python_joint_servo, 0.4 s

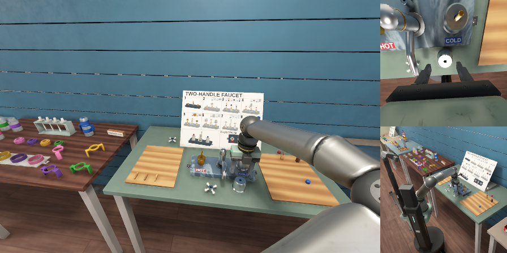R joints -53 -42 -88 111 -44 76 24, 241 -378 104, 0 0 -100, -70 -71 0, 63. Torso joints 377. Base. Camera 4 94 595, 68 -54 -49, -62 -79 0
arm.servo_j([-0.931, -0.733, -1.541, 1.939, -0.764, 1.323, 0.415])
arm.gripper.move(0.063)
torso.move(0.377)
base.move(0.000, 0.000, 0.000)

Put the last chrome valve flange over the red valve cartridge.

arm.servo_j([-0.927, -0.757, -1.568, 1.985, -0.801, 1.282, 0.440])
